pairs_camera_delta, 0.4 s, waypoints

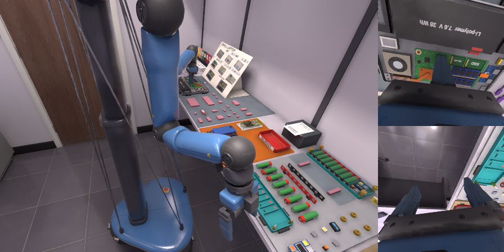R 139 261 522, 13 90 41, 78 -35 52, 94. L 15 -326 1421, -3 81 59, -32 -56 76, 0. Base. Camera 602, 3 -81 -59

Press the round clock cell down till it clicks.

R: position x=+0 y=+0 z=+0 | L: position x=+0 y=+9 z=+7 grip=+1 | base forward=+0 left=+0 turn_left=+0.0
